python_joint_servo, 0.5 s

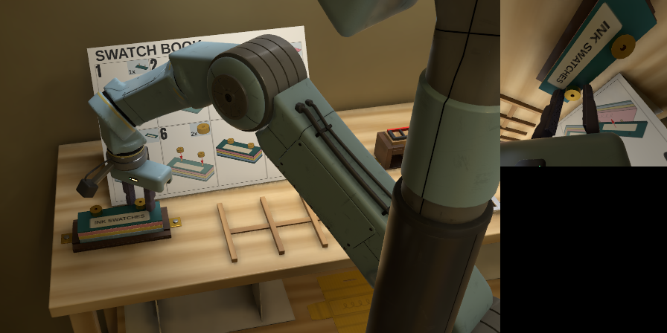R joints -34 51 3 74 -20 64 58, 568 368 55, 0 1 -100, 61 79 1, 30. Torso joints 425. Base. Camera -272 338 763, 77 -17 -62, -22 -98 0
arm.servo_j([-0.597, 0.890, 0.054, 1.294, -0.349, 1.118, 1.006])
arm.gripper.move(0.030)
torso.move(0.425)
base.move(0.000, 0.000, 0.000)

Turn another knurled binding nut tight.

arm.servo_j([-0.468, 0.884, 0.313, 1.353, -0.595, 1.110, 0.019])
